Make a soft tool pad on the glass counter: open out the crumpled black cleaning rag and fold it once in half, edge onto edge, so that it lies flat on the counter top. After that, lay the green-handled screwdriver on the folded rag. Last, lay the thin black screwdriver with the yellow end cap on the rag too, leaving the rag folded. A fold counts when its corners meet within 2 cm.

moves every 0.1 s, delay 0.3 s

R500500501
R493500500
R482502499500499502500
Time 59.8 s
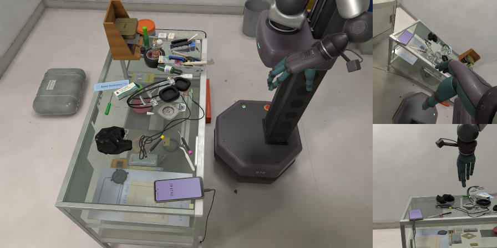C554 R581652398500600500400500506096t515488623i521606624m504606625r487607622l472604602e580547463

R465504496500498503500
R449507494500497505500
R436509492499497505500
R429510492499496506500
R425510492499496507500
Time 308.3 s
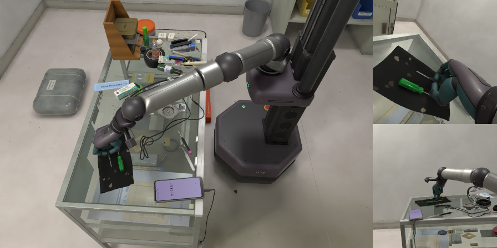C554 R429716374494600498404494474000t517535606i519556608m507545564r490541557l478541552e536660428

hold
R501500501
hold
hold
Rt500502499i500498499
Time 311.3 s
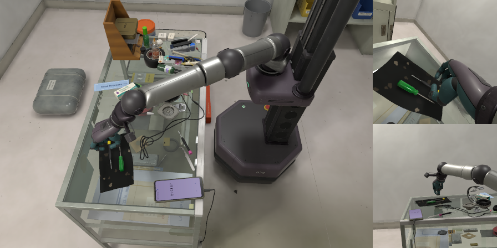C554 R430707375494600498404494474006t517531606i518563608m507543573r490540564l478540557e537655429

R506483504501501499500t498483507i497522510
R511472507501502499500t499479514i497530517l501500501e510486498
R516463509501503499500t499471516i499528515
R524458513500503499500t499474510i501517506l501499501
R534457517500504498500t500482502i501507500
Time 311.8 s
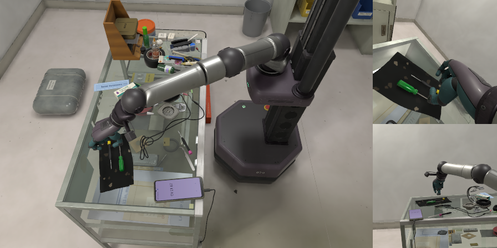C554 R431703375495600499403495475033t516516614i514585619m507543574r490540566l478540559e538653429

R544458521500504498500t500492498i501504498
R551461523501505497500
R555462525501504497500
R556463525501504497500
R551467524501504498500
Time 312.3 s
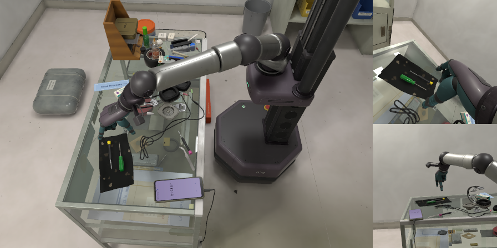C554 R444688381497600499402497480068t515489623i516602625m507543574r490540566l479539560e553636428

R543472520501504498500e541471510
R531480515e529481506
R519488509
hold
hold
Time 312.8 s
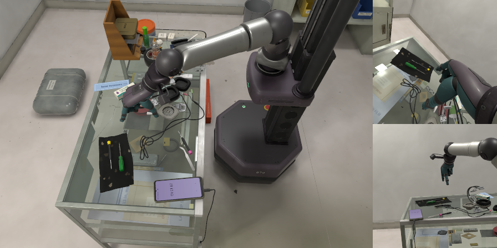C554 R462676389499600500401499485069t515488623i516601625m507543574r490540566l479539560e571620432

hold
hold
hold
hold
hold
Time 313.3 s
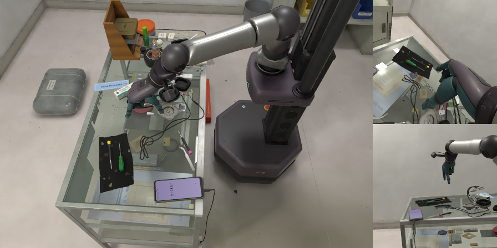C554 R465675390500600500401500485069t515488623i516601625m507543574r490540566l479539560e573619433

hold
hold
hold
hold
hold
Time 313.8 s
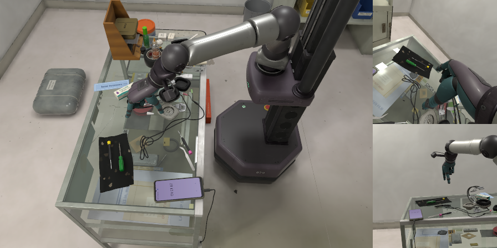C554 R465675390500600500401500485069t515488623i516601625m507543574r490540566l479539560e573619433

hold
hold
hold
hold
hold
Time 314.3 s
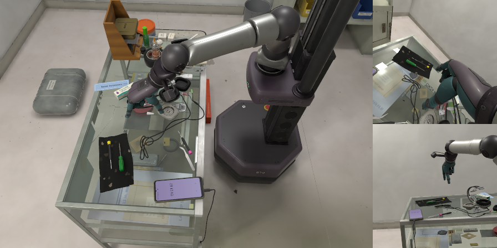C554 R465675390500600500401500485069t515488623i516601625m507543574r490540566l479539560e573619433

hold
hold
hold
hold
hold
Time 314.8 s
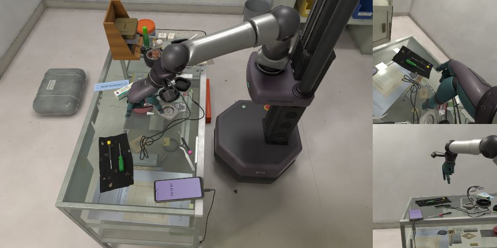C554 R465675390500600500401500485069t515488623i516601625m507543574r490540566l479539560e573619433

hold
hold
hold
hold
hold
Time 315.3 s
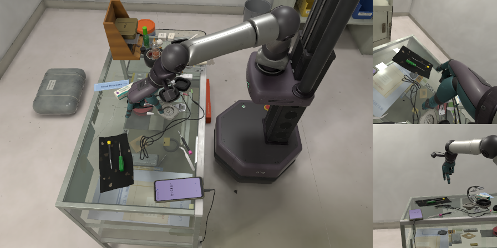C554 R465675390500600500401500485069t515488623i516601625m507543574r490540566l479539560e573619433

hold
hold
hold
hold
hold
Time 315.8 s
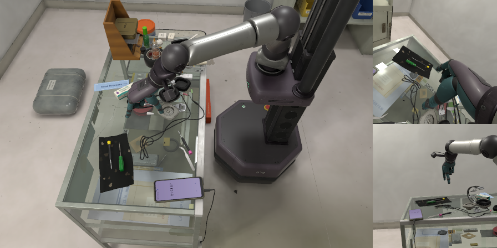C554 R465675390500600500401500485069t515488623i516601625m507543574r490540566l479539560e573619433

hold
hold
hold
hold
hold
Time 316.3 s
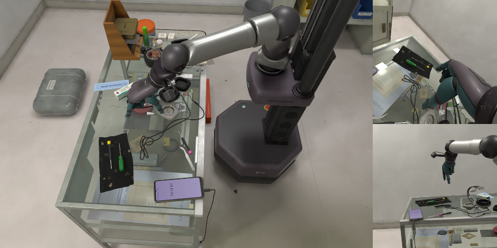C554 R465675390500600500401500485069t515488623i516601625m507543574r490540566l479539560e573619433

hold
hold
hold
hold
hold
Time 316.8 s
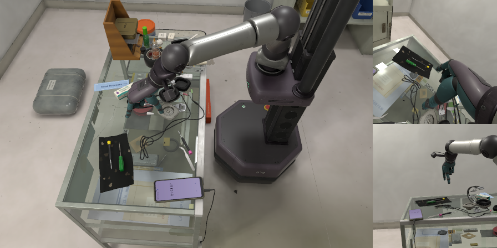C554 R465675390500600500401500485069t515488623i516601625m507543574r490540566l479539560e573619433

hold
hold
hold
hold
hold
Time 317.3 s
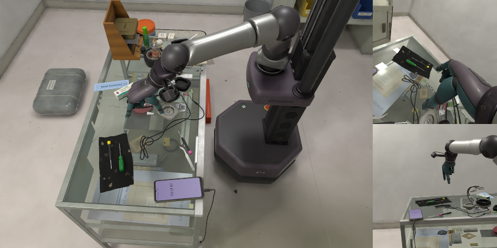C554 R465675390500600500401500485069t515488623i516601625m507543574r490540566l479539560e573619433

hold
hold
hold
hold
hold
